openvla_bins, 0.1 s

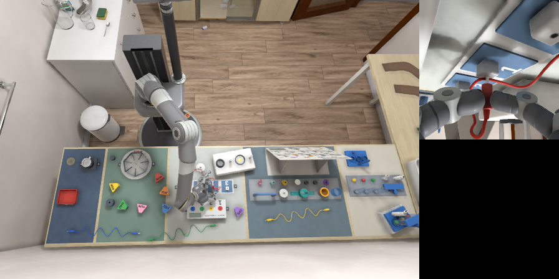R 19 306 1430, 59 -10 80, -48 -84 25, 5, tips 0 -17 158, 30 95 176, 0 11 161, -30 94 176. Base. Camera 2279, 3 -33 -94

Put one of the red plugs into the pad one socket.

128 129 130 128 128 128 0 128 129 128 128 128 128 128 127 127 128 128 128 128 128 128
